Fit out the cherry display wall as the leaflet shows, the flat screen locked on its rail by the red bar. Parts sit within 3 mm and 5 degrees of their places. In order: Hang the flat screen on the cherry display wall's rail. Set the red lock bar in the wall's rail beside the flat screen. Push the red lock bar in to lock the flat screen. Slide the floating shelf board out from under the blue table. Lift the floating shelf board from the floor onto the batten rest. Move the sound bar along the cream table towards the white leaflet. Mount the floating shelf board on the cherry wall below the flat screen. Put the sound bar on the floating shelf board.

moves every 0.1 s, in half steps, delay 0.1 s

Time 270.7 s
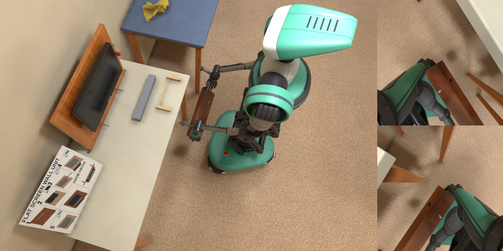C569 R527913475468569435515571569096t515464607i521630607m504631608r487631605l469625583e607815473 L505913410507568573523427565096t515536606i521370607m504369607r487369604l469375583e574815365

R492488473e494492487 L508488527e502492514
Re495498489 Li500506505e501498513
hold
R492496473
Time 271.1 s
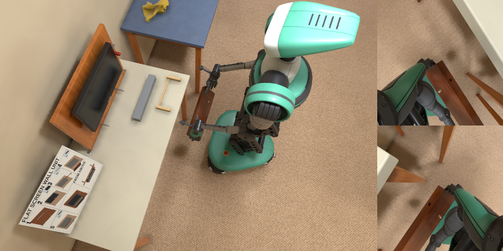C569 R527912475468569435515571569096t515464607i521630607m504631608r487631605l469625583e606811472 L505911410507568573523427565096t515536606i521370607m504369607r487369604l469375583e574812366

hold
hold
R490494474
R491486475 L509486525i500507504
R491476475e512502503 L507476525m499529510e509502491
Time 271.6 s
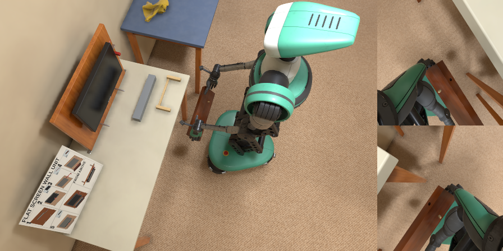C569 R527912475468569435515571569096t515464607i521630607m504631608r487631605l469625583e607812472 L505911410507568573523428565096t515536606i521370607m504369607r487369604l469375583e574812366

R491458475m501473509e525502517 L507458525e513502475
R489440476e534500531 L507442525i499507503e512500459
R489424476490500502500e537496538 L508424527e512498449
R490416474e534494533 L506414528e505496443
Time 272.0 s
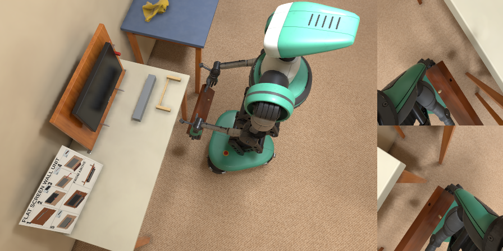C569 R526903475468569436516571569096t515464607i521629607m504630608r487631605l469625583e612812476 L505902410507568573522428565096t515536606i521371607m504370608r487369604l469375583e576812360

R489412474i499492504e529496520 L506412528i500505503e496492443
R486410473e522498510 L503412527m499528509e496492456
R482412475 L502412528e499496474
R479412477m500473509 L496410530
